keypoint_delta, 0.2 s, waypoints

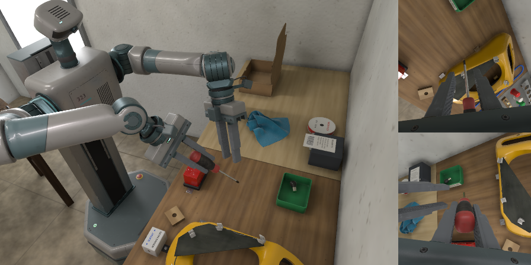R -34 577 503, 61 79 10, -54 50 -68, 29. L 39 604 549, 10 92 -38, 58 -36 -73, 36. Base. Camera 875, -6 67 74, 100 9 0

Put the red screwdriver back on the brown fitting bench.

R499500499496504494507495508 L481529470500501501499500502 B500500500
